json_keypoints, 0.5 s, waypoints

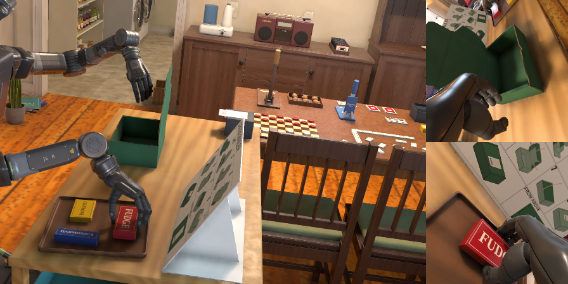R 607 -383 25, 1 -21 -98, 100 8 -1, 52, tips 15 14 124, 21 81 125, 4 81 125, -13 80 121, -28 77 109. L 525 294 142, 23 8 -97, -35 94 0, 30, tips 15 -24 124, 21 -69 126, 4 -69 125, -12 -70 121, -27 -72 109. Base. Camera 772 -1620 779, 2 93 -38, 99 2 12
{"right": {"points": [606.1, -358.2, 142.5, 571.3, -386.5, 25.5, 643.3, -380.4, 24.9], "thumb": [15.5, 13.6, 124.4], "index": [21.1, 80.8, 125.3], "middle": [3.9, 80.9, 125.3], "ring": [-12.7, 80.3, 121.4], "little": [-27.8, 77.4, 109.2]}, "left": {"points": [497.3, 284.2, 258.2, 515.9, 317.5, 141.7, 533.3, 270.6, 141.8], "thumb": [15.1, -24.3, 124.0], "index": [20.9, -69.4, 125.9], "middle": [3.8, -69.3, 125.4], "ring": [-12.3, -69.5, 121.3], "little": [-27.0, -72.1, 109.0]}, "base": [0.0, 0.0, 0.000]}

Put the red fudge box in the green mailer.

{"right": {"points": [594.3, -280.8, 206.5, 573.7, -313.6, 89.3, 628.9, -296.4, 89.1], "thumb": [15.6, 26.9, 122.5], "index": [21.0, 71.5, 124.5], "middle": [4.0, 76.6, 124.5], "ring": [-12.6, 77.8, 121.0], "little": [-27.8, 77.2, 109.2]}, "left": {"points": [497.0, 284.5, 258.5, 515.7, 317.8, 142.0, 533.1, 270.7, 142.1], "thumb": [15.2, -23.6, 124.0], "index": [20.9, -69.7, 125.9], "middle": [3.7, -69.6, 125.4], "little": [-27.0, -72.2, 109.1]}}
